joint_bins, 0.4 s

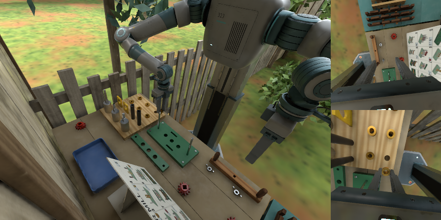R joints 62 39 -107 130 -130 80 8, 360 -159 50, 1 0 -100, -100 1 -1, 30. L joints 87 72 -88 129 89 -90 -33, 448 368 295, 0 0 -100, 100 0 0, 70. Torso joints 875. Base. Camera 869 351 683, -55 -51 -66, -73 68 9

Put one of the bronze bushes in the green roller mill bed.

127 82 137 104 140 141 145 38 128 128 128 129 128 128 129 140 129 128 128 128
